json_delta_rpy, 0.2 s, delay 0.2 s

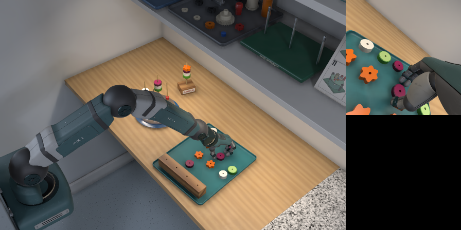R 739 -113 22, 2 -1 -100, 98 -18 2, 37, tips 15 21 125, 22 73 125, 4 73 125. Camera -37 -920 1316, 40 59 -70, 82 -57 -1

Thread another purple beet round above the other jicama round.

{"arm": {"position": {"x": 0.3, "y": 0.1, "z": -0.6}, "grip": 0.30, "thumb": {"thumb_x": 0.1, "thumb_y": 6.0, "thumb_z": 0.0}, "index": {"index_x": -1.0, "index_y": -5.1, "index_z": 0.0}, "middle": {"middle_x": 0.0, "middle_y": -5.4, "middle_z": 0.0}}}
